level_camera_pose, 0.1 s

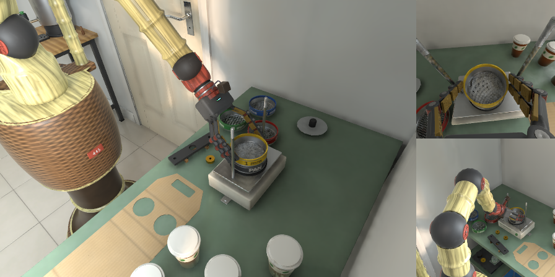R 68 546 535, 55 65 -53, -69 0 -73, 110. Base. Camera 675, -5 69 72, 100 7 0
R517636384555565447431500427110 B500500500

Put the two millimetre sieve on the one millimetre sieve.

R516635385555565448431500427110
